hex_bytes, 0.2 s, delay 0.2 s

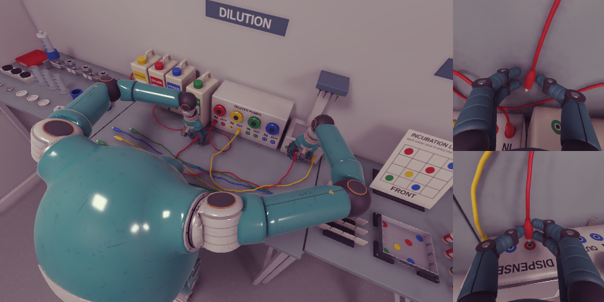R 364 725 601, -5 98 19, -92 -12 38, 9, tips 0 -13 144, 12 12 146, -12 12 146. L -81 765 710, 10 99 10, -89 5 45, 23, tips 0 20 145, 12 -20 147, -12 -19 147. Base. Camera 784, 6 76 64, 100 -8 0

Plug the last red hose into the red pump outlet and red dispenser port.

800800800800800800FFF8008008008008008008008008007E780B811800800800E408007E17FE80081A801800821800800800800
